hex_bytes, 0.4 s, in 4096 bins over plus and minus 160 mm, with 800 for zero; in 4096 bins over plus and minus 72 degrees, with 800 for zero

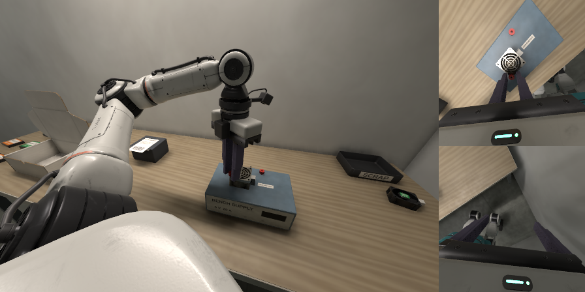R 449 95 -156, 0 100 0, 58 0 -81, 128. L 34 271 318, 0 100 0, 56 0 -83, 25. Base. Head 54 30. Camera 400, 0 50 86, 100 0 0

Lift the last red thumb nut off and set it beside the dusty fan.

8008008008008008000007FF80180080C801D5ACD6800800800800800
